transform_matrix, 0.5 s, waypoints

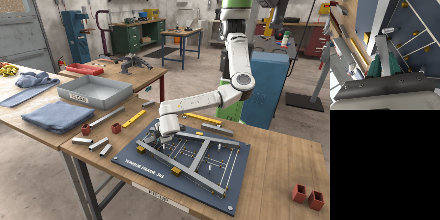R 771 -204 49, -44 -51 -74, 41 62 -67, 25. Base. Camera 1439 199 658, -76 -42 -50, -47 88 -1
matrix: -0.800 0.410 -0.439 0.771 0.597 0.623 -0.506 -0.204 0.066 -0.666 -0.743 0.049; gripper: 0.025
base: 0.000 0.000 0.000

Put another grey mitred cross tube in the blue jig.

matrix: -0.818 0.500 -0.284 0.774 0.573 0.754 -0.322 -0.201 0.053 -0.426 -0.903 0.112; gripper: 0.000
